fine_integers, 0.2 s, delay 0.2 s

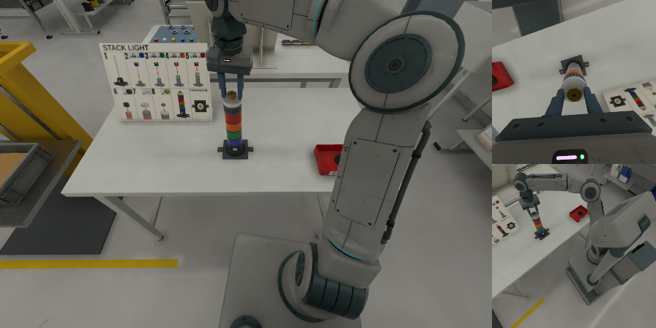R 480 277 1037, -1 0 -100, 4 100 0, 38. Base. Head 9 54. Camera -4 161 1373, 58 9 -81, 15 -99 0
47990,27668,103685,-669,-31344,-72,3794,0,0,0,1511,9478

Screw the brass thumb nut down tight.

47992,27677,103673,4005,-31093,-25,1894,21,0,-4,1505,9478
